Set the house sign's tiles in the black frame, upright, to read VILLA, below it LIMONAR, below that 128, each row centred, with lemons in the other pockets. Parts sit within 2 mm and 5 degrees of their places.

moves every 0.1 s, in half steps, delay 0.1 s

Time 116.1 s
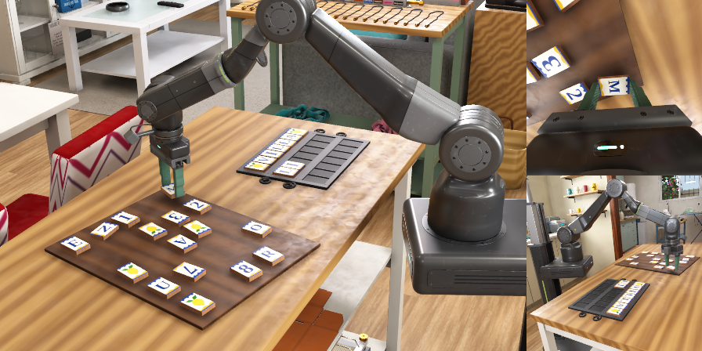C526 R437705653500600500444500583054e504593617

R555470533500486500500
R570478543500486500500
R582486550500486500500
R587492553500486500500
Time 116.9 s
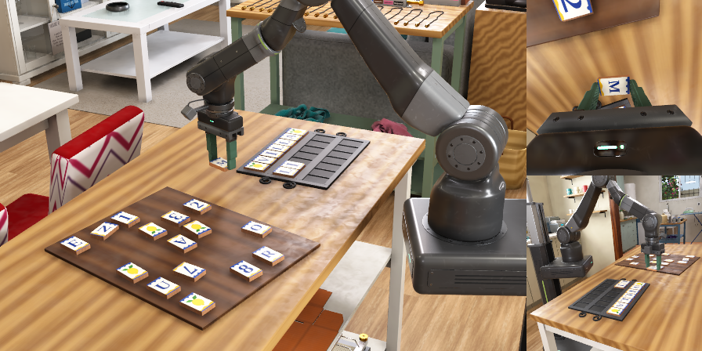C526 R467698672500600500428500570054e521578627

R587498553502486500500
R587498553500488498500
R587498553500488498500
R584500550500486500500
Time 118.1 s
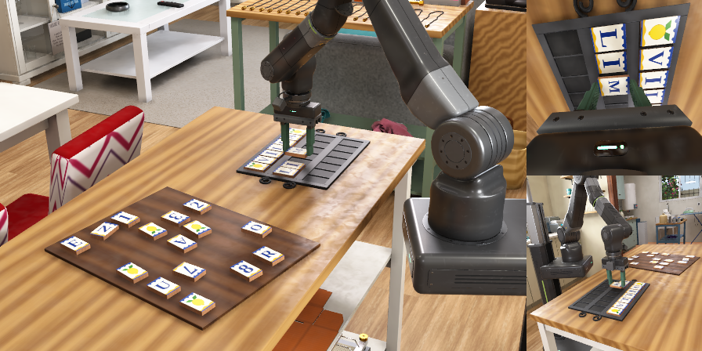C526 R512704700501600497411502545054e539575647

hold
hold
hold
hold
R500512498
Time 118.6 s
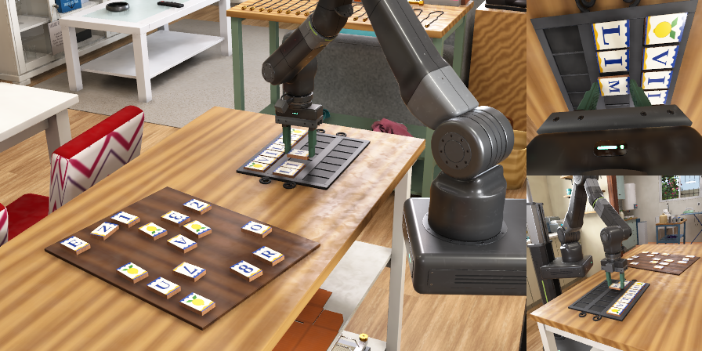C526 R512705700501600496410503544054e539576648

R500522498
R500518500
R500508502502500500500
R500502500506500501500
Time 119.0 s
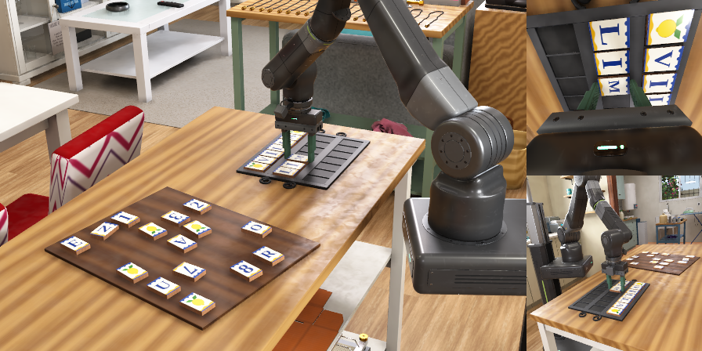C526 R512709700501600496410503544054e538578650

R502502498508500503500
R502500496
hold
hold
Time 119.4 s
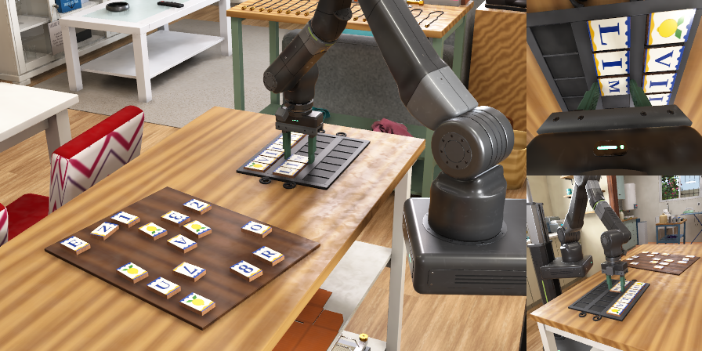C526 R512709700500600500410500544054e537578649

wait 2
R500500498
hold
R500502496502500500500
hold
R502502498500500500500
hold
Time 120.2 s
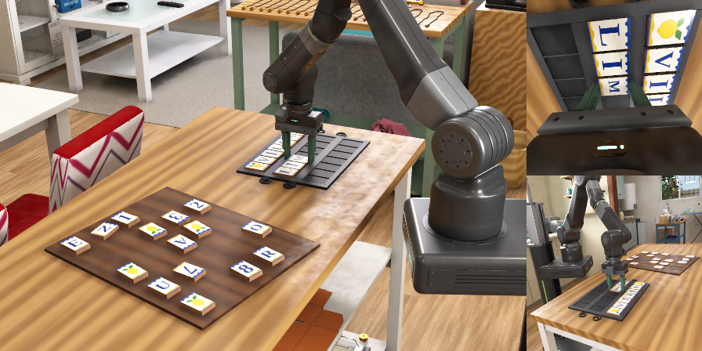C526 R512709700500600501410500544054e537578649

R500498498
hold
hold
R502498498
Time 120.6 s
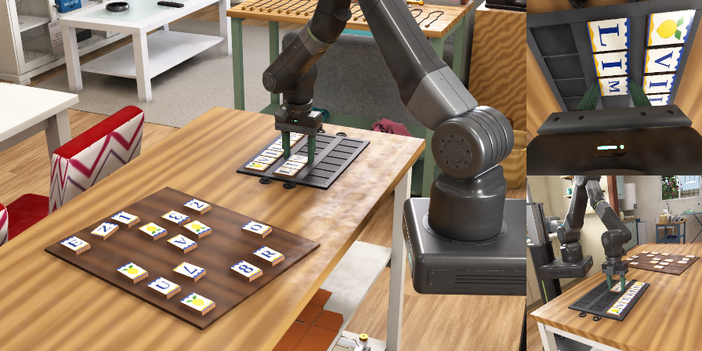C526 R512709700501600500410500544054e537578649

R502498498500500500510
R502498498500500500509
hold
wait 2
R502488498
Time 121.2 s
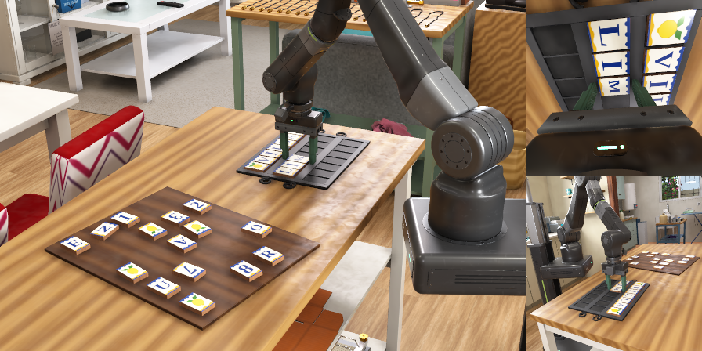C526 R512709700501600500410500544063e537578649

R502476498
R499464488
R493460471500502500500
R487462449
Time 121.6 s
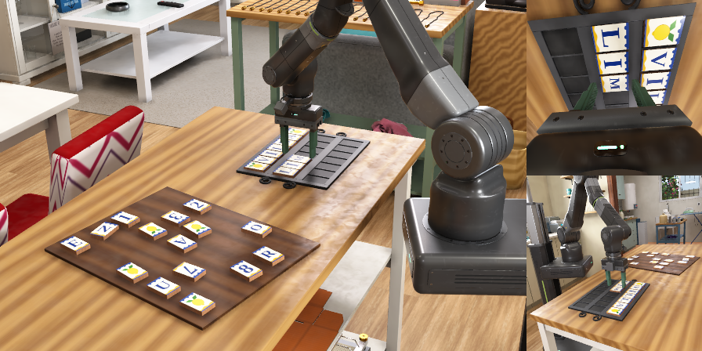C526 R511704698500600500410500544063e539575646

R481470430500504500500
R476478413
R473486403500504500500
R472492397
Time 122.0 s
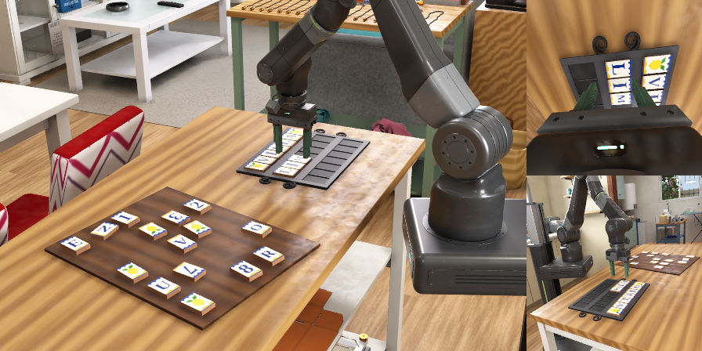C526 R507698682501600501412500547063e539568635

R472496397500504502500
R472498397
R472498397498502500500
R472498397498504500500
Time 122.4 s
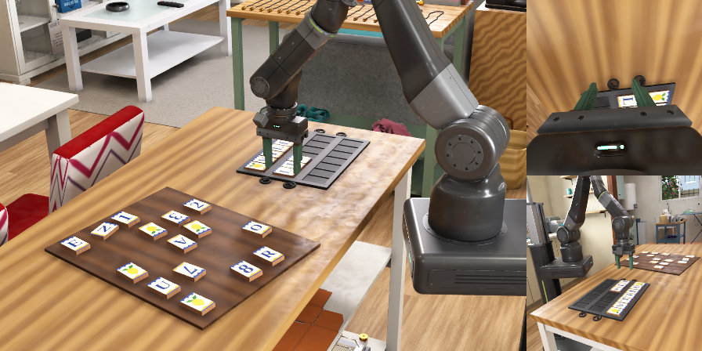C526 R500698660500600501413500549063e537564622

R472500397
R472500397500504502500
R472498397
R473500401498504500500
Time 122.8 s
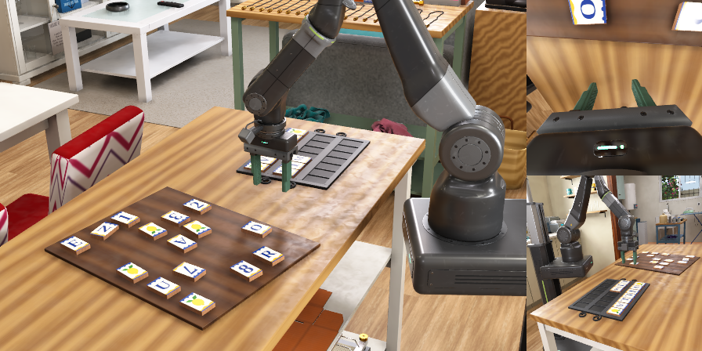C526 R493698637500600501414500551063e535562609

R475504407
R478512417498502500500
R481516430500504502500
R485518448500504502500
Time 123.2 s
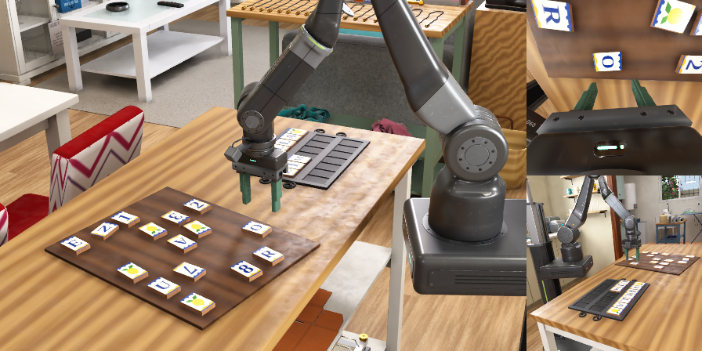C526 R488700618501600501415500553063e532562598

R492520463
R494516477498502500500
R497510490
R500506498
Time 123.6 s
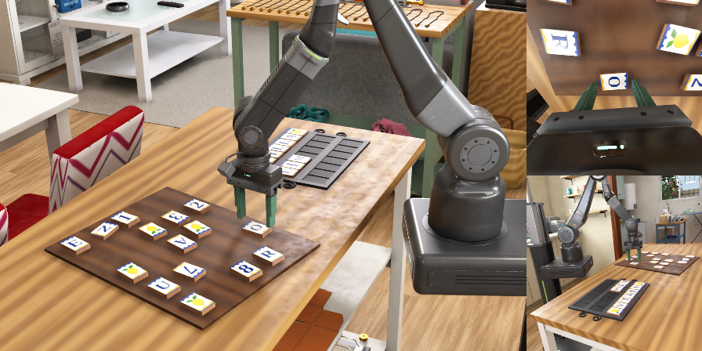C526 R485704610500600500417500555063e528564593

hold
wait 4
R504498500
hold
hold
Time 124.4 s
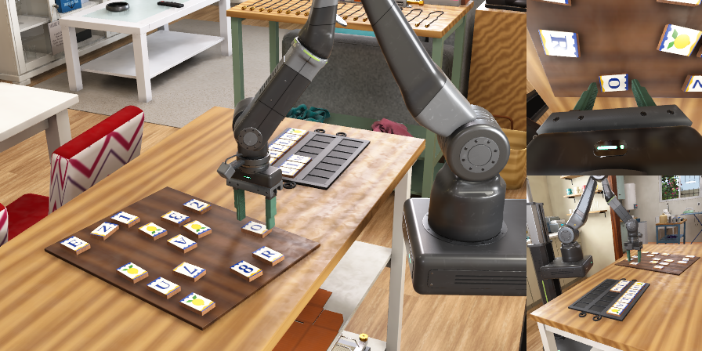C526 R485704610500600500417500555063e527565593

R502508502
R502520502
R502520500
R502514500
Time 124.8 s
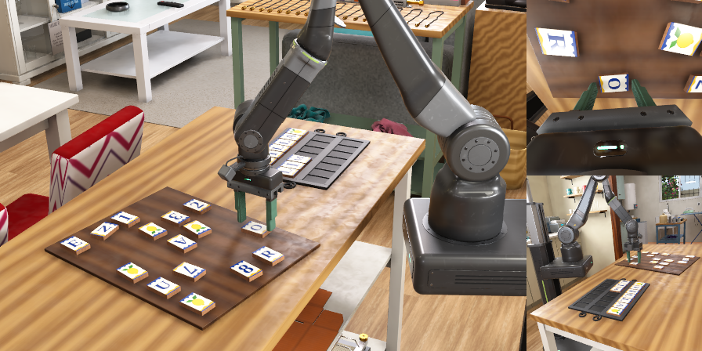C526 R485706611500600500417500555063e525566593

hold
hold
hold
R502500500500500500478
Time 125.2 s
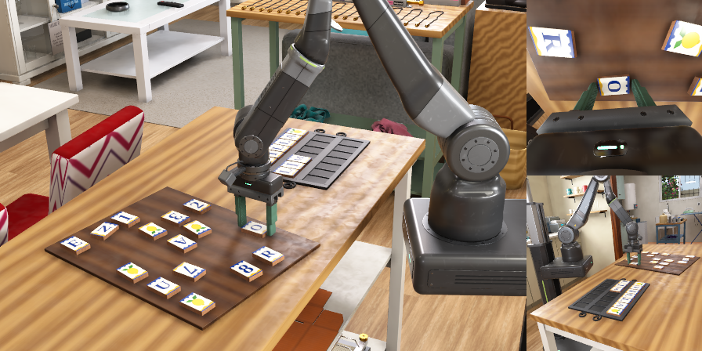C526 R486708611500600500417500555063e524567593

hold
hold
hold
R500490498
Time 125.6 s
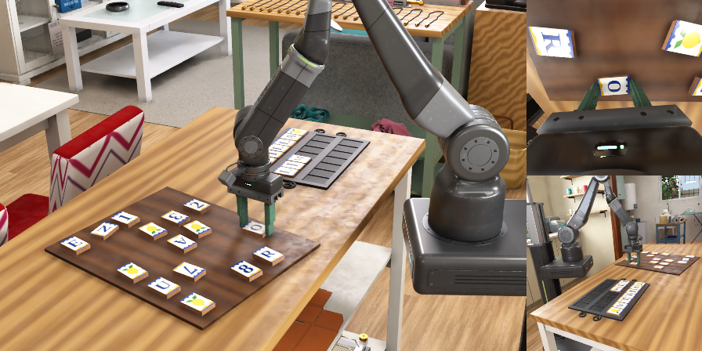C526 R486709611500600500417500555054e524567593

R500478498
R505468509
R510462523500498500500
R516464544
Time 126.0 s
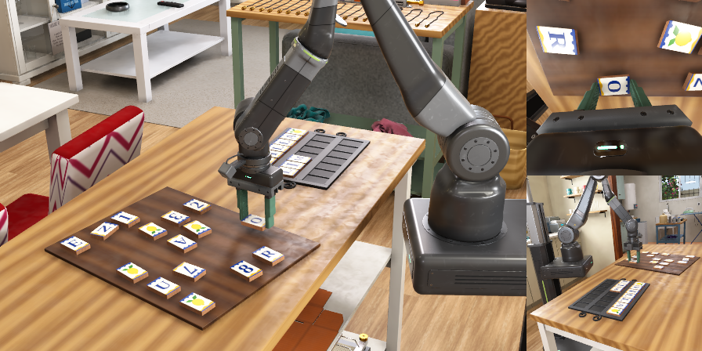C526 R486704612500600500416500555054e527565594

R520472562500496500500
R526480581
R529486593502498500500
R533490598502496500500
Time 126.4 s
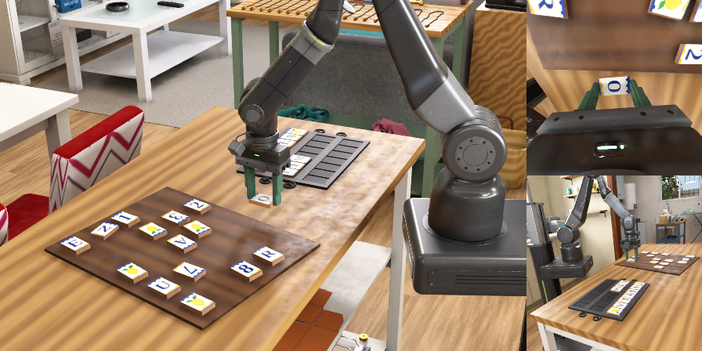C526 R491698627500600500415500553054e533561601

R533496600
R533498600500498500500
R533500600500496500500
R533498600502496500500
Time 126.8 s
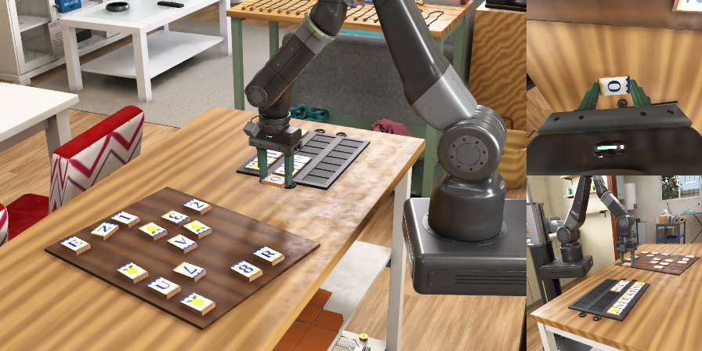C526 R497697649500600499414500551054e536562613

R535500598
R533500598502498500500
R531498597502496500500
R533498598
